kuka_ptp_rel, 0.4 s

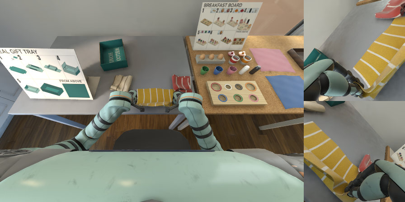R joints 2 11 -30 136 34 -124 73, 327 -125 887, -6 1 -100, 100 -1 -6, 0, tips 10 40 104, 18 37 104, 3 43 106. L joints 12 19 -39 133 41 -125 86, 335 96 886, -5 0 -100, -100 7 5, 0, tips 12 -39 105, 19 -44 106, 4 -40 105. Torso joints 297. Base. Head 0 60. Camera 92 1 1404, 43 0 -90, 0 -100 0

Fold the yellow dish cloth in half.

R: PTP_REL {A1 7.47, A2 -10.41, A3 10.05, A4 -10.19, A5 12.67, A6 -19.02, A7 9.05}
L: PTP_REL {A1 6.03, A2 -8.15, A3 8.74, A4 -10.64, A5 16.91, A6 -16.26, A7 7.40}
